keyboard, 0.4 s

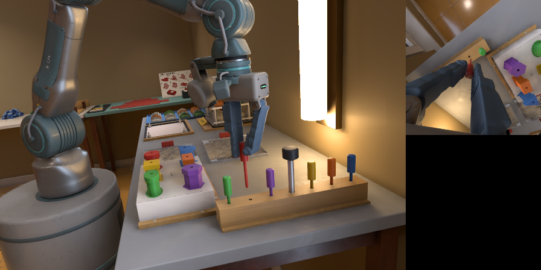R 53 185 538, 0 100 0, -75 0 66, 14. Base. Camera 336, -3 26 96, 99 11 0

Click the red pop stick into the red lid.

> a52 r40 w49 x14
